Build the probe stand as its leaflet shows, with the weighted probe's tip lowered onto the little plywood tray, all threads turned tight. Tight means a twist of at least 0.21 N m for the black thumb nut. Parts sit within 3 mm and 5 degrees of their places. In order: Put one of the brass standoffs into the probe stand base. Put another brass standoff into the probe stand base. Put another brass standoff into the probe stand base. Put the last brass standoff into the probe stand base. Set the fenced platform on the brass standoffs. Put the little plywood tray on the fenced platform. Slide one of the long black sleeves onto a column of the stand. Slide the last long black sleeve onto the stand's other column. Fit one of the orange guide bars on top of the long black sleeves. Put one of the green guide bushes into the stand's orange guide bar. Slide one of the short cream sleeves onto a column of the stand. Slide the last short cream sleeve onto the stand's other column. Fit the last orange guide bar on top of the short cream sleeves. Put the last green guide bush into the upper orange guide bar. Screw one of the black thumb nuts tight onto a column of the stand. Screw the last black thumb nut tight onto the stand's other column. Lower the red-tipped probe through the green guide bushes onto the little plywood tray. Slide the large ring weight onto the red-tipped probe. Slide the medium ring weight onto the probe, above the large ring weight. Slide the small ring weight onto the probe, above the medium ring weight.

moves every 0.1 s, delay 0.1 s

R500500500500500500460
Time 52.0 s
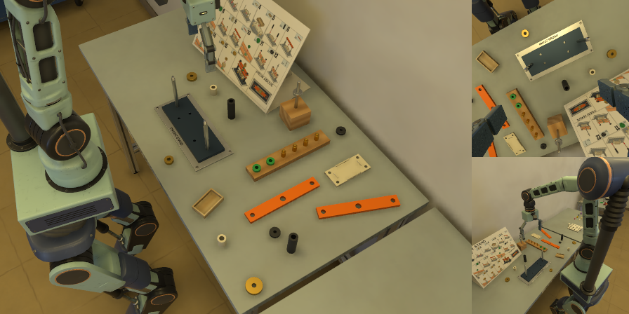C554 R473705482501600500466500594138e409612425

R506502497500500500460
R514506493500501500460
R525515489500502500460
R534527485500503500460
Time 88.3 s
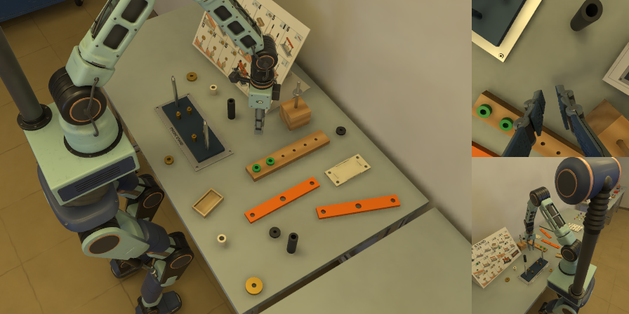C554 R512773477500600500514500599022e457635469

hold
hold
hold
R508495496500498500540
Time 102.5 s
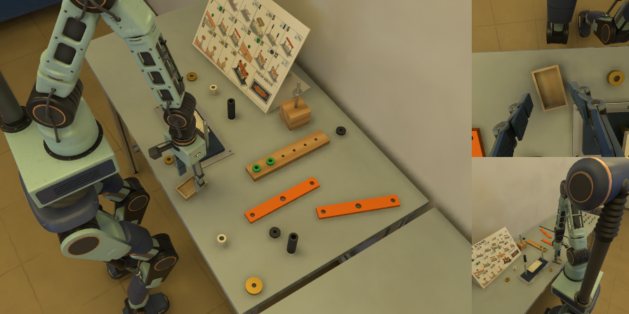C554 R463774431500600500431500572062e434622435

R500507500500501500500
R500513500
R500516500
R500515500
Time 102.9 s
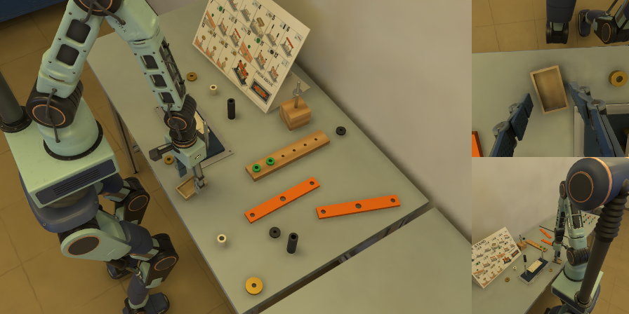C554 R463779431500600500432500573062e439625434

R500508500
hold
R500500500
R500500500500500500476
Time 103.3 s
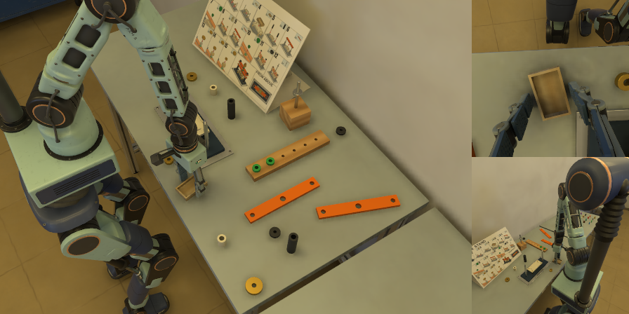C554 R464781431500600500431500573062e442627434

hold
hold
hold
hold
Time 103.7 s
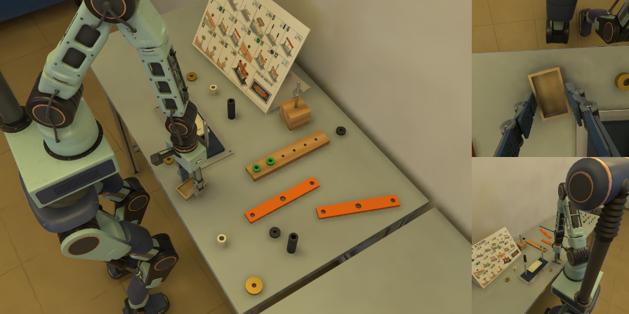C554 R464782431500600500431500573047e442627434

hold
hold
hold
R500489503500499500500
R500475506500497500500
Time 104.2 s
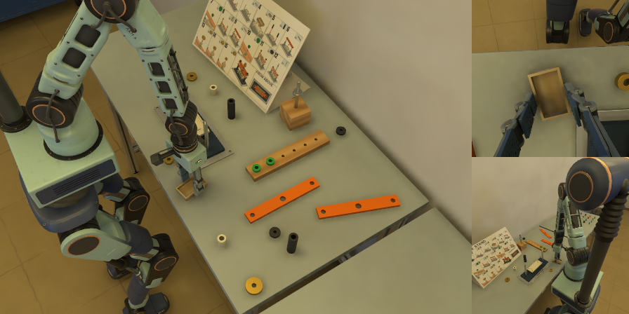C554 R464781431500600500431500573047e440625434

R499460515500492500500
R499451523500486501500
R499445529500481501500
R499444531500477501500
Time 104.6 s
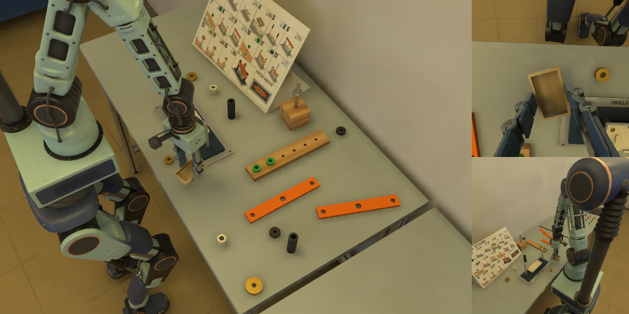C554 R463763439500600500421500561047e417615439

R499447532500473501500
R499454533501470501500
R499470536501466501500
R499487539501463501500
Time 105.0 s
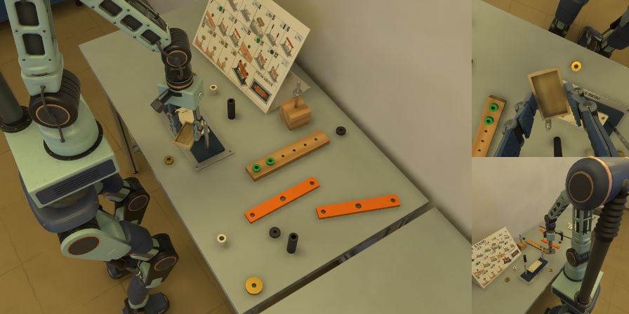C554 R462741453501600499403501523047e399611440

R499497543501461500500
R498503544501461500500
R498517540501468500500
R499532536501476500500
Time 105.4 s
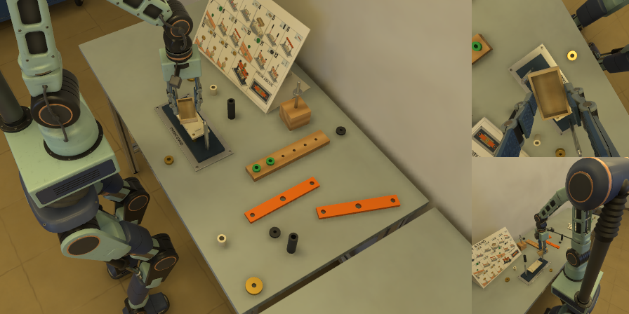C554 R461740471500600499406500467047e405612443

R499545532501485500500
R499550526501492500500
R499543517
R499529508
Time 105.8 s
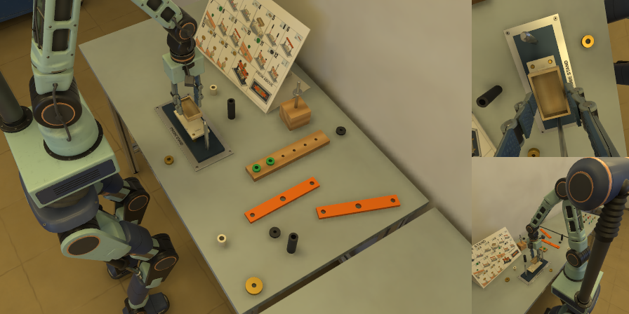C554 R461760484499600499414499448047e424619453

R499515502
hold
hold
hold
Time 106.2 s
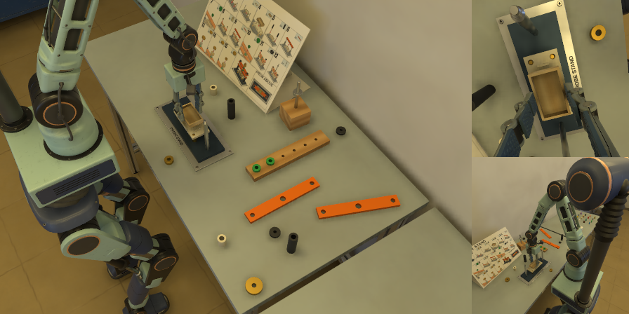C554 R460766485500600500414500449047e427620455

hold
R500502499
R500505499
R501506499500500499500
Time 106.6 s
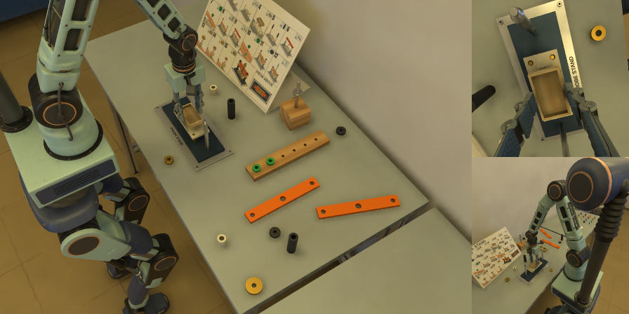C554 R460766485500600500414500449047e428621455

R501505500
R500505500
R499506500
R499506500
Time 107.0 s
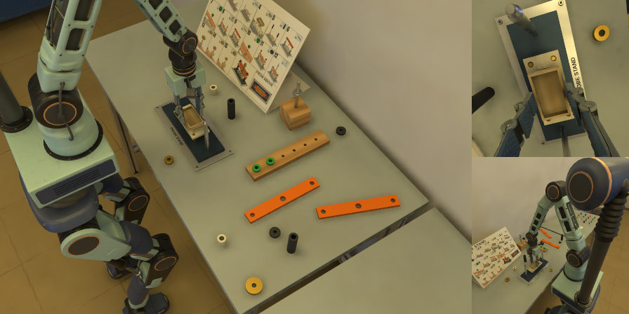C554 R461769485501600500414501449047e429622457

R500504500
R500500500
hold
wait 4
R501500500500500500510
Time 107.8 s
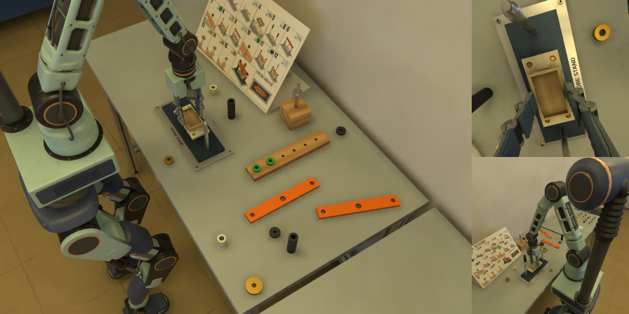C554 R461769485501600500414501449047e430622457

R501500500500500500509
hold
hold
R500499500
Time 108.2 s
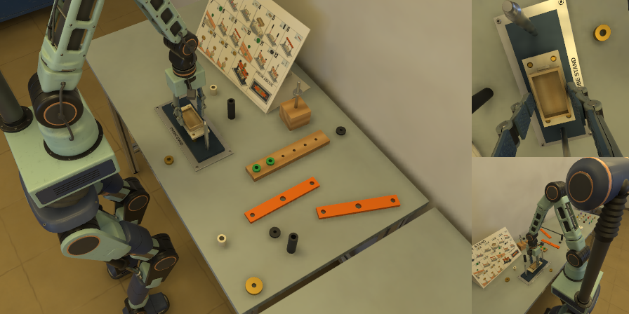C554 R461769485501600500414501449056e430622457

R501492500
R502482501500500500482
R513477506500504500500
R528479512500510500500
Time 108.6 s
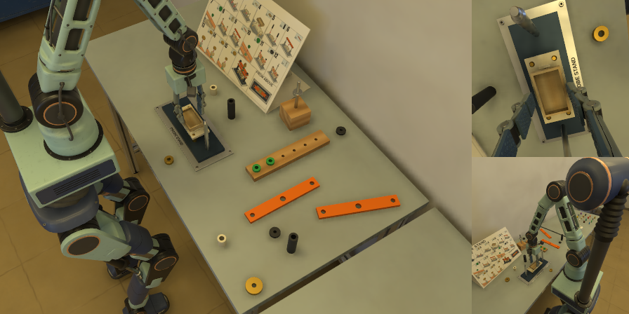C554 R462764485501600500414501449045e426620454

R543482518500516501500
R550485521500521501500
R549489520500520500500
R542495517500514500500
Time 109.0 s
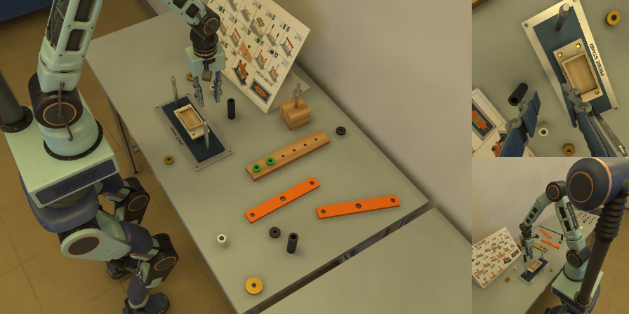C554 R480756493500600500404500473038e433624458

R529504512500508500500
R515513506
R505512502
hold
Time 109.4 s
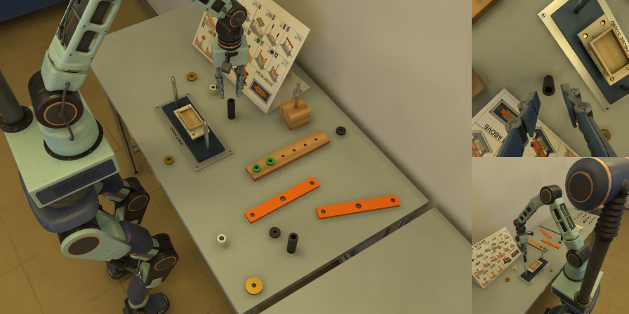C554 R491759498499600500401499483038e440629461

hold
hold
R500511502
R500522503
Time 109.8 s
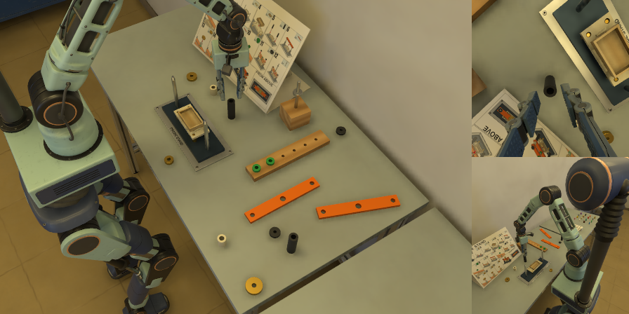C554 R491760498500600500401500483038e441630462

R500526503
R500523501
R500514500
hold
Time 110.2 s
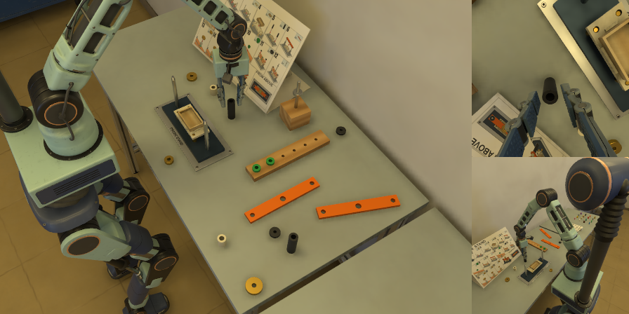C554 R491770499499600500401499483038e445634465

hold
R499499500500500499476
hold
R500500500
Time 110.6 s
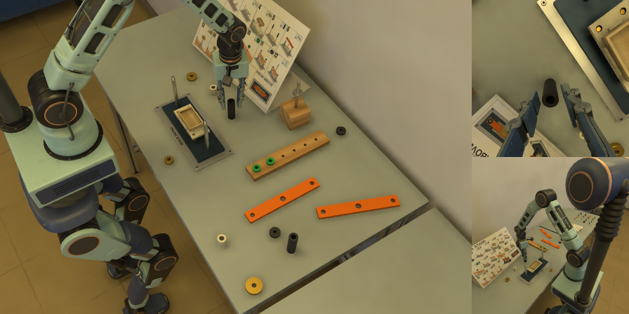C554 R491770499500600500401500483031e445634465

hold
hold
hold
hold
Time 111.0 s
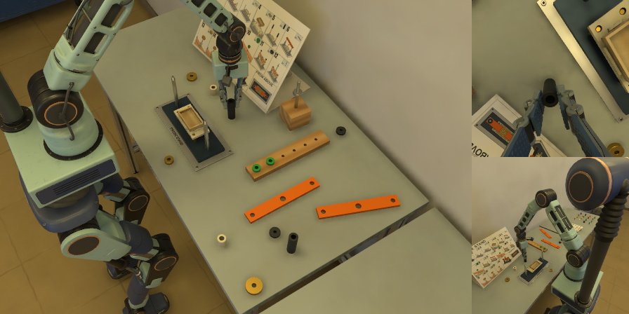C554 R491770499500600500401500483022e445634465

hold
R498491501
R494480501
R484468503500501500500
R473462505500503501500
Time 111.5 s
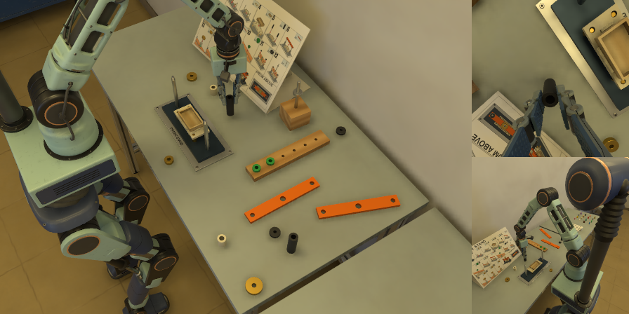C554 R488762499501600500401501484022e439629462

R466459507500504501500
R462458507499505501500
R461459507499505501500
R461460508500505501500
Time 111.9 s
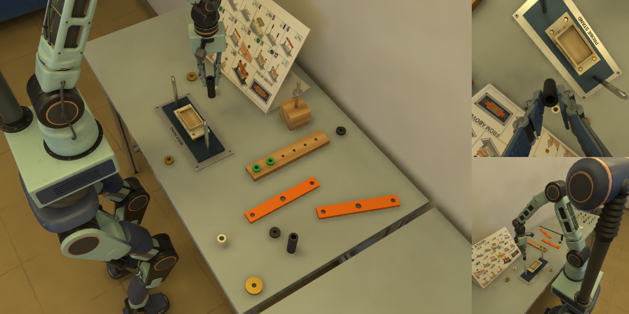C554 R472744502501600500400501491022e421618457

R460460508500505501500
R460462508499505501500
R464472507499503501500
R468484506500502501500
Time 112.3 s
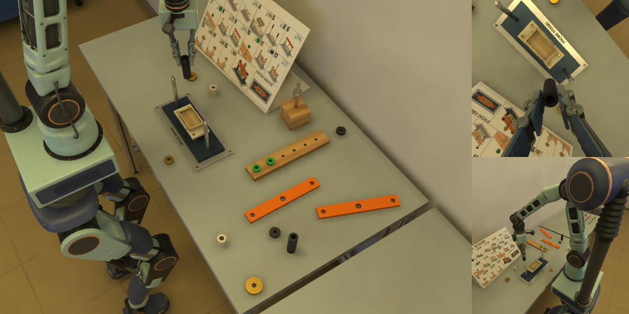C554 R455729505501600500400501497022e405613450

R477499504
R487509503
R495510502
hold
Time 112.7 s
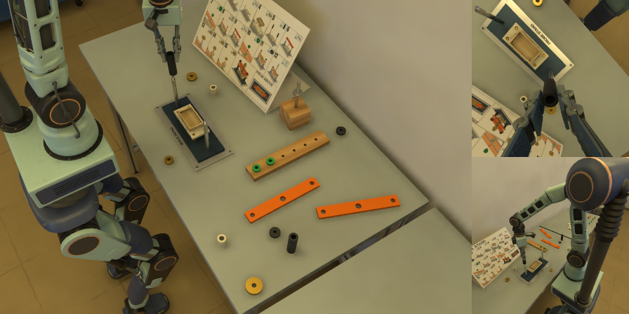C554 R448730507500600500400500498022e402612449

hold
hold
R500505500
R499511499499500501500
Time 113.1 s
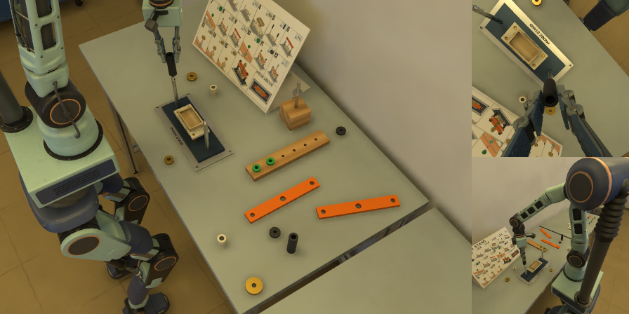C554 R448731507500600500400500498022e403613449

R499512500
R500512500500500500500
R500517500
R500523500
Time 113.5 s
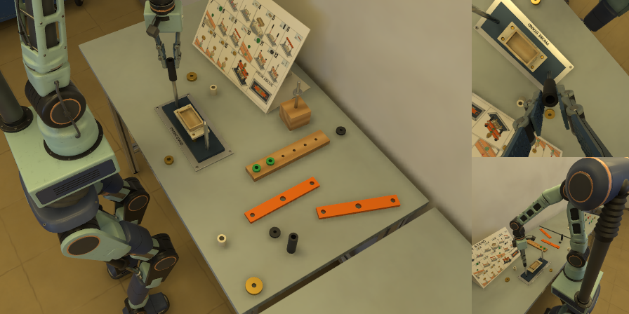C554 R448737507499600500400499498022e406614452

R500530500
R500534500
R500535500
R500535500
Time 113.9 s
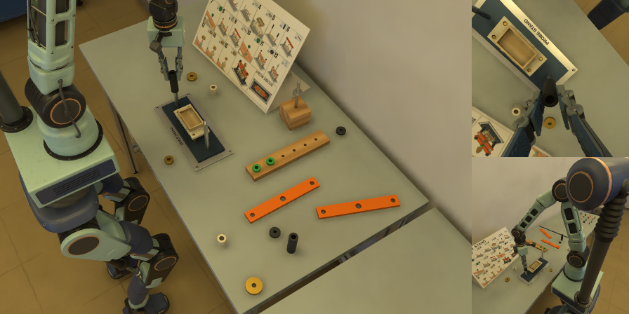C554 R448752507499600499400499498022e415617459

R500533500
R500530500
R500522500
R500513500
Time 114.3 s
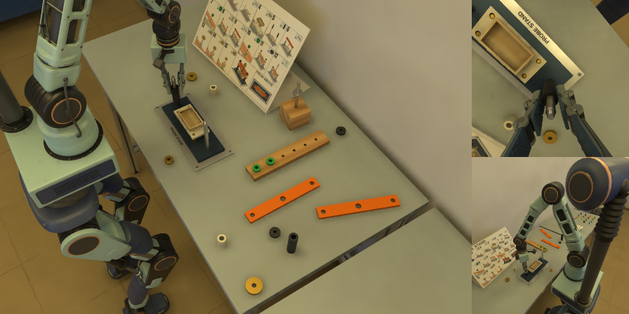C554 R448765507499600500400499498022e422622466

R500505500
R500501500
hold
hold
R500501500500500500510
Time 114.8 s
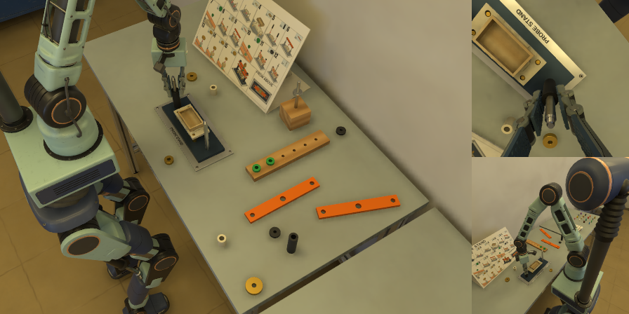C554 R448766507500600500400500498022e423622467

hold
hold
hold
R500493500
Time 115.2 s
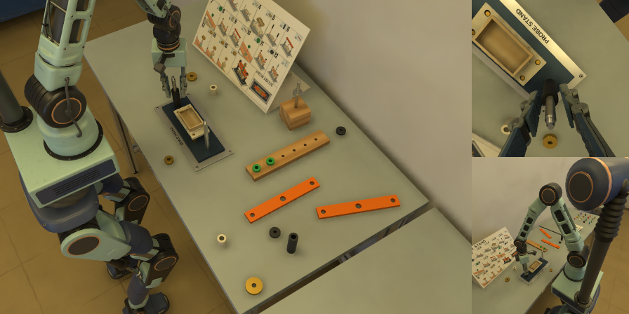C554 R448766507500600500400499498033e423622467

R500482500
R501467500
R501452499
R505449492500501500505
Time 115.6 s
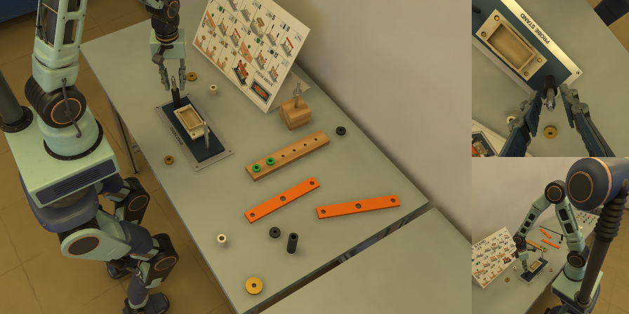C554 R448753507500600500400500498033e415617459

R512459481500502500500
R522473468499503501500
R530487456499504501500
R535494448500506500500
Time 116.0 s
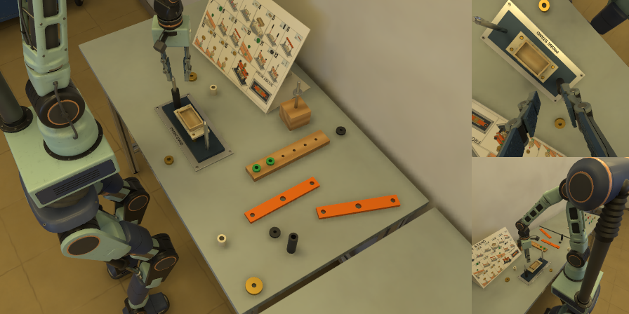C554 R457740494500600500400500502038e407613449

R535497445500507500500
R535498446499507500500
R535500446499508500500
R536502446499509500500
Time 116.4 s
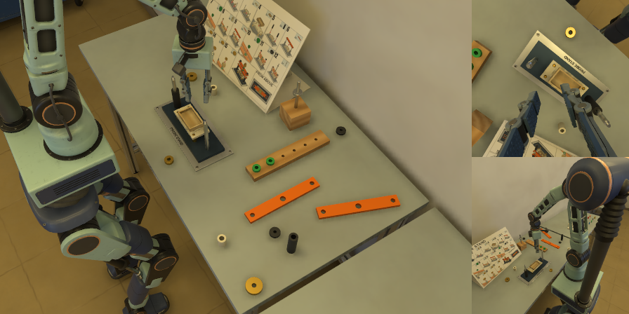C554 R472739470499600501401499513038e410613445

R536502446499509499500
R535503447499509499500
R536505446499509499500
R536506446499509499500
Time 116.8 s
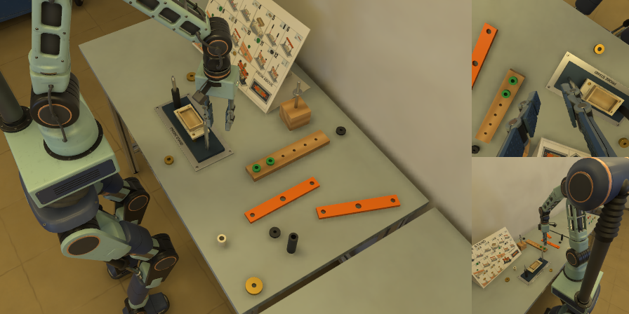C554 R488740447499600501404499527038e420616441

R535507447499509499500
R535508446499509499500
R535510447499509499500
R535511448500508499500
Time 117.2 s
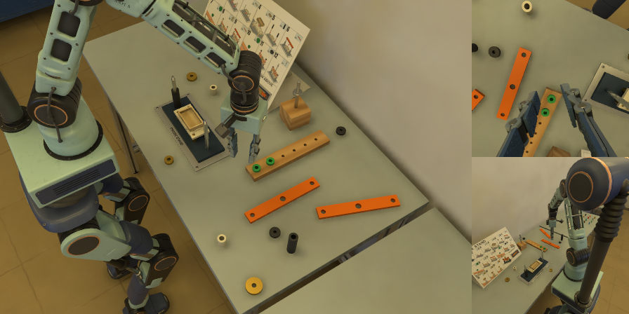C554 R504743423499600500408499540038e434622436

R535511448500507499500
R535513447499506499500
R534514449499505499500
R534516449499504499500
